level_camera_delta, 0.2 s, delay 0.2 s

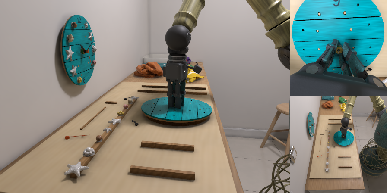R 113 259 814, 0 100 0, -51 0 -86, 17. Base. Camera 317, 0 28 96, 100 1 0

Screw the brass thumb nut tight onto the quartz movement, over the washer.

R499499501500599500498
